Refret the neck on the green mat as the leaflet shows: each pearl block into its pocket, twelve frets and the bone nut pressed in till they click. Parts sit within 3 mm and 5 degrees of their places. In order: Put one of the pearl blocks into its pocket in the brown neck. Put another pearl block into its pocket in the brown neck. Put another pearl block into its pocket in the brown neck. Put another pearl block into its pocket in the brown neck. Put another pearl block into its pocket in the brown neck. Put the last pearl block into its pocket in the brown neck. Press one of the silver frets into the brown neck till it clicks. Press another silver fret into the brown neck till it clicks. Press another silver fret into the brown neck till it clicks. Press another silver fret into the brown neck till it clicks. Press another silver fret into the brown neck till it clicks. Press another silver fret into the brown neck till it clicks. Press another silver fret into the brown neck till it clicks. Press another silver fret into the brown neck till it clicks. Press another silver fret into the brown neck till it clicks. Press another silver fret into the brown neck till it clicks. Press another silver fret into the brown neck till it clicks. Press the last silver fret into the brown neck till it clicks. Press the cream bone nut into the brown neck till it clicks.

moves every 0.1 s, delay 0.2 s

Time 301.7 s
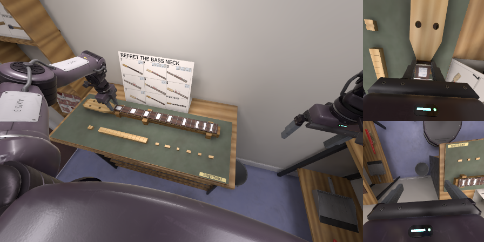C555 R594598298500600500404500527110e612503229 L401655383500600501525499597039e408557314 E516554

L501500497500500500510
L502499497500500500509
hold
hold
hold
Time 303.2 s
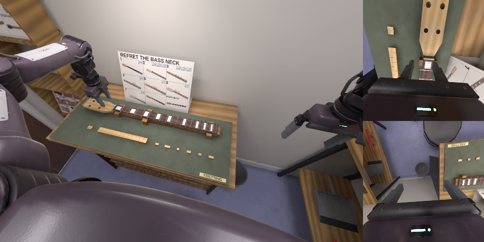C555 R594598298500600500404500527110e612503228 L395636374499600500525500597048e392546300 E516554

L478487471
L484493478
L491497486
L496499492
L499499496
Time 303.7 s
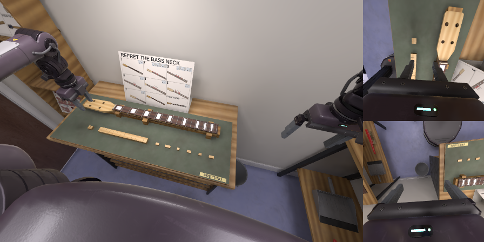C555 R595598298500600500404500527110e612503228 L384628360500600501525499597048e382547287 E516554

L500499497
hold
hold
hold
L501499499
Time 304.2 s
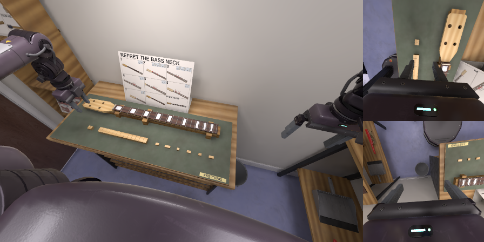C555 R595598298500600500404500527110e612503228 L383628359500600500525500597048e382547286 E516554

hold
hold
hold
hold
hold
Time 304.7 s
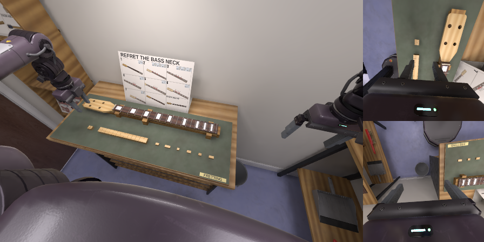C555 R595598298500600500404500527110e612503228 L383628359500600500525500597048e382547286 E516554

hold
hold
hold
hold
hold
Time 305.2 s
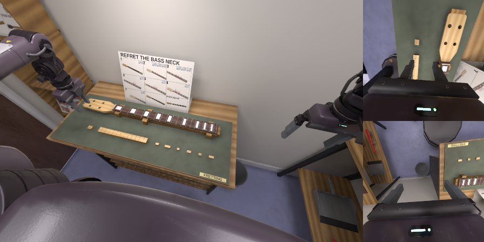C555 R595598298500600500404500527110e612503228 L383628359500600500525500597048e382547286 E516554

done
